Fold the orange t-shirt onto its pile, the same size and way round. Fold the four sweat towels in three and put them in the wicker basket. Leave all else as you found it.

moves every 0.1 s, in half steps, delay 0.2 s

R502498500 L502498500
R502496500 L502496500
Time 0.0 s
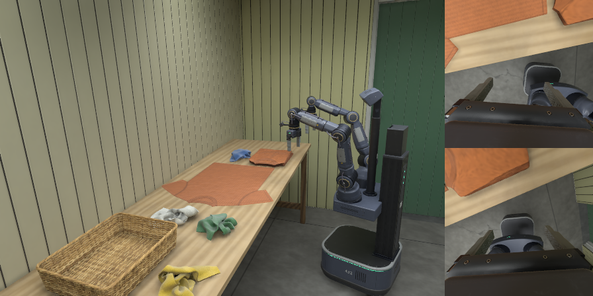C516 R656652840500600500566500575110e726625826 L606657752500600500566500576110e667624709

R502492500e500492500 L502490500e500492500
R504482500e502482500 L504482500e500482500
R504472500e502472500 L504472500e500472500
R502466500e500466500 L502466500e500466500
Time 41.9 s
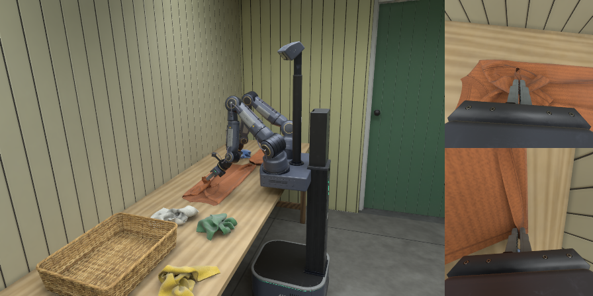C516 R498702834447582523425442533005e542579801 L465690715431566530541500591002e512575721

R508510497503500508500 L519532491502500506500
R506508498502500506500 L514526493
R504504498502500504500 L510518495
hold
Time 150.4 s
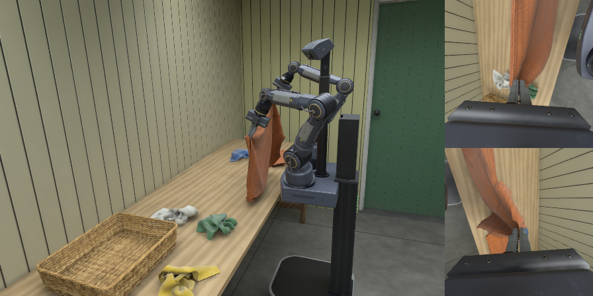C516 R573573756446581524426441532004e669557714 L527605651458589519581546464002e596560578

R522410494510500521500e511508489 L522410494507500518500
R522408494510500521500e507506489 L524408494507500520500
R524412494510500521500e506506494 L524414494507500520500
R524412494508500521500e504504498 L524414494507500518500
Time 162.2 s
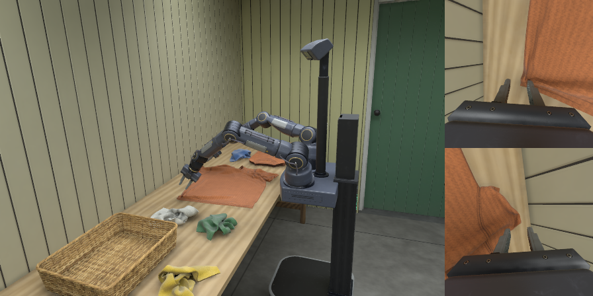C516 R457685811438571534441429538036e563609773 L429689695448584517581554477036e506596639

R547464490481532487500 L533460480503468484500
R547464490481532489500 L533460480503468484500
R548466492481530489500 L533462482503468484500
R550464492481532487503 L533462480505468484504
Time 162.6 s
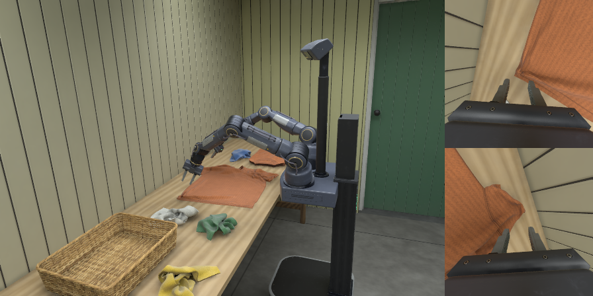C516 R466678809452580536446441560041e565600772 L435682692456589508589545498040e509589639

R552466492481532487500 L535462479505468484500
R552464492481532489500 L536462477503468484505
R554466494479530490500 L536460477503468484500e509482487
R554466494479530488503 L536460475503468484500e509484485
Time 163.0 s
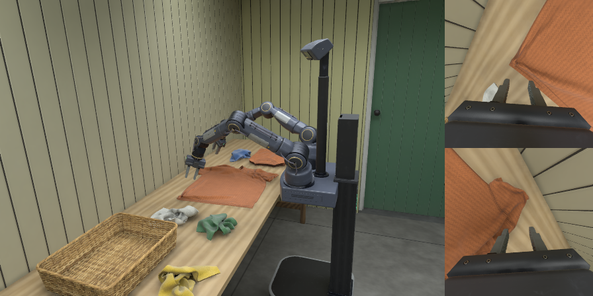C516 R476671807467588534458454578044e568593771 L441674688465594502592534520040e512584637

R554466494481532487500 L536462473503468484500e511482485
R556466494481532487500 L538462475503468484503
R558466496481532489500 L540460475503468484500
R558468496481530489500 L540462475503468484500
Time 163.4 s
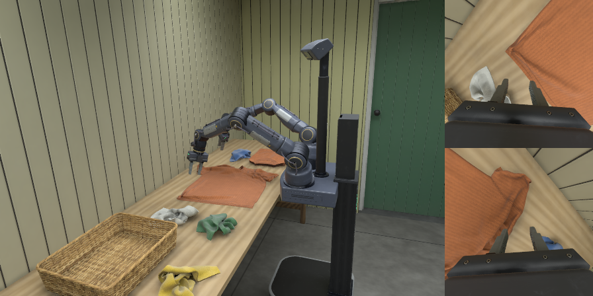C516 R486664806481595527474469591047e572589772 L448666683476597497588523542045e515579634

R554470496483528489500 L538464475503470486500
R548474494485524489503 L534470477503474488500
R540480495487520491500 L529474480503480490500
R534482497490518495500 L523478482501484492503
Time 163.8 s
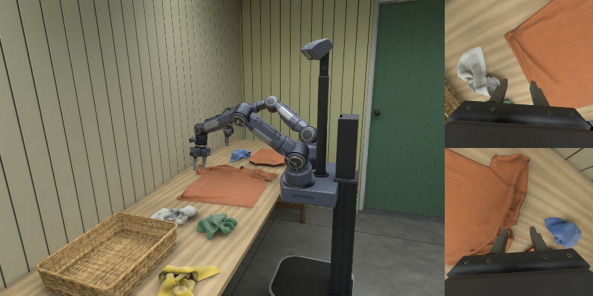C516 R498657805493598517493483598047e576585773 L456658678488599495578512561048e518574630

R526486498494512496500 L517484487502488494500
R520490499496508496500 L514488493502492494500
L508494495
L504498498500498500500
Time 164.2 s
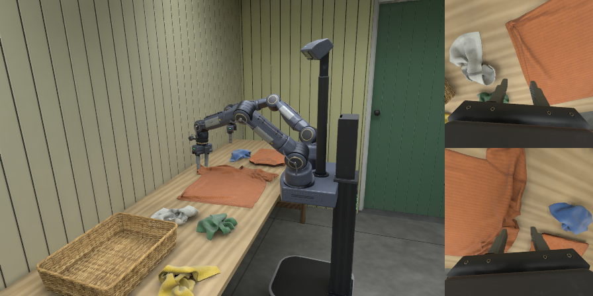C516 R505654805499600510505490599050e578583773 L461654675495600496570507571048e521571628

hold
L502498500500500500500
hold
hold
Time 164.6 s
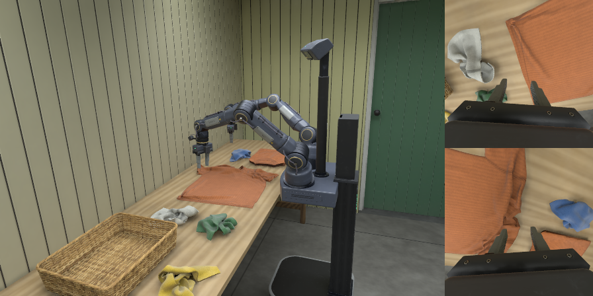C516 R506653805501600509507491599050e579582773 L462653674496600496569506572051e521571627

hold
R490514501498504506497 L486514507504496504495
R474534506499510512489 L469532518507490510488
R459558511501516520500 L450554528511486515500
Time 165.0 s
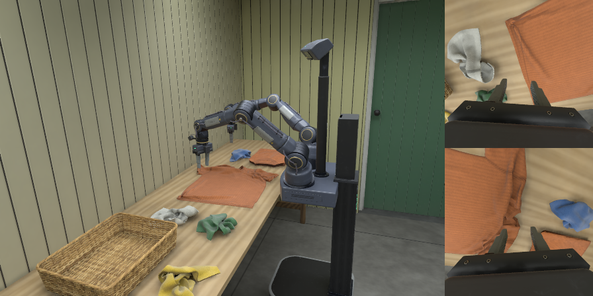C516 R506653805501600509507491599050e579582773 L462653674497600496569505572051e521571627

R447572514502518526481 L439568537515482519482
R443578514502520528500 L434578535518480523500
R443580516502520530486e483552519 L434580535520478523493
R445582516502522530500 L436580533520478523500
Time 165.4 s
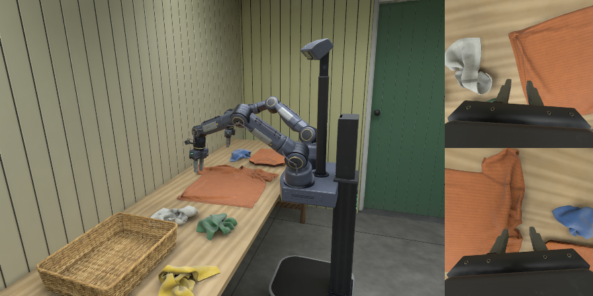C516 R498664807489599509517493598037e576588775 L453663680488599503562506579031e516577631

R449580516500520530493 L440580531518480523492
R449584518502520530500 L440584529518480523500
R451582520502518526500 L444584526518482521500
R455584517503512520500 L449586522513488517500
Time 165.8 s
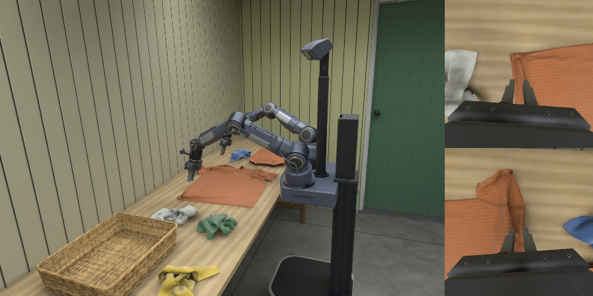C516 R486681810471595513533497594016e573598779 L439680687472595512548503588016e510587636

R461582517503504512500 L455586517507494512500
R471564512502500506500 L467570510503498508500
R481542509502500504500 L480546505502500506500
R492518503 L492520503
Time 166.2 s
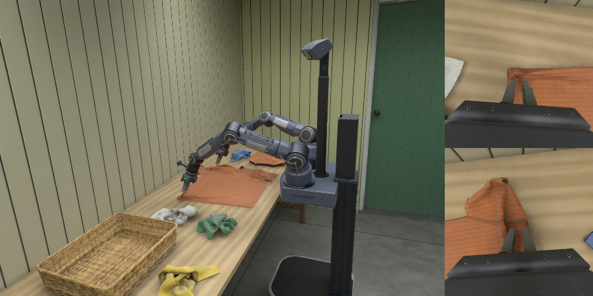C516 R476699814460590517541500591016e567613779 L428698692460590517540500592016e505601643

hold
hold
hold
hold
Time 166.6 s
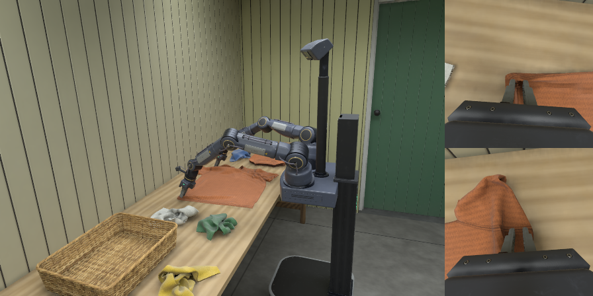C516 R474705816459589518541500591016e564619778 L425705693458589518540500592016e503608645

R502498500
R502500500 L502500498
R500502500
R500502498
R500502498 L500500500
hold
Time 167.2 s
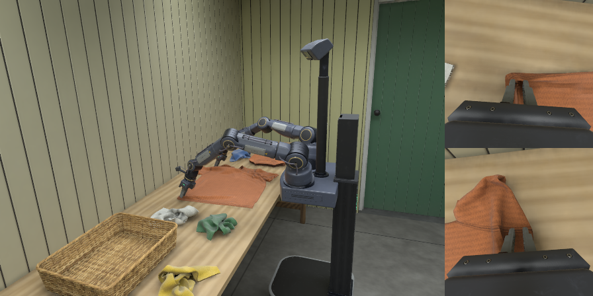C516 R473705816459589518541500591016e564620778 L425705693458589518540500592016e503608645

R502502498
hold
R500502500 L502500500
hold
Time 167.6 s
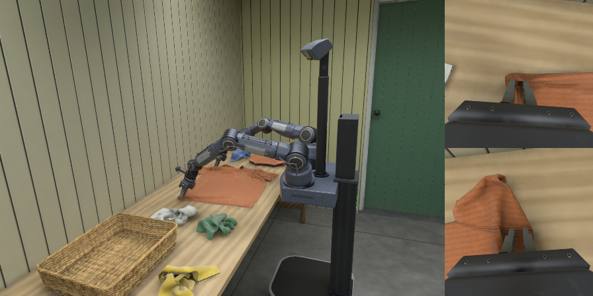C516 R473706816459589518541500591016e564621777 L425705693458589518540500592016e503608645

R500502498
R502500498 L500498498
R502502500 L492500495
R502502504 L483500489
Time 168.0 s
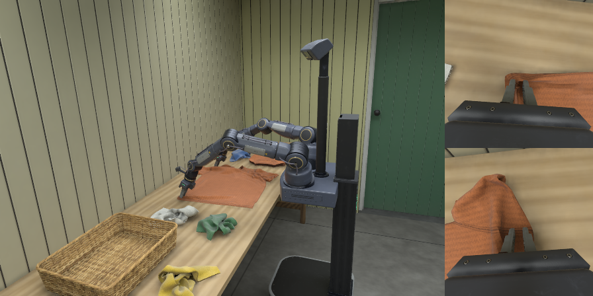C516 R473707816459589518541500591016e564622777 L425706693458589518540500592016e503609645

R502500506 L475496482
R503500508 L468496478
R503500508 L466496478
R503500508 L464494477
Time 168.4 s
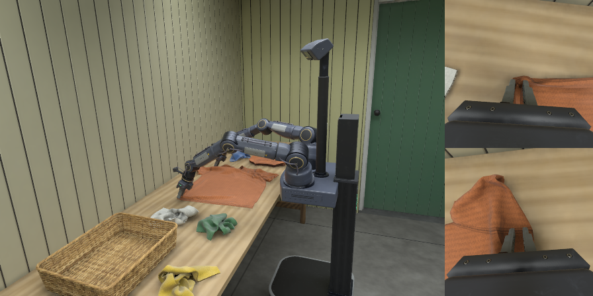C516 R473707817458589518541500591016e563623777 L421706691458589518540500592016e502611644

R503500508 L464492477
R503500508 L466494478
R503500508 L472496480
L481494485
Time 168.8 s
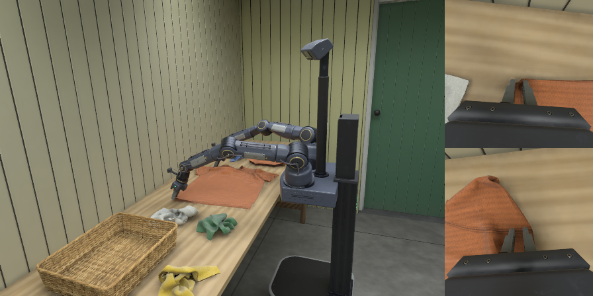C516 R473707819458589518541500591016e563625777 L413705687458589518540500592016e500618642

L491494493
R504500500 L498496496
hold
hold
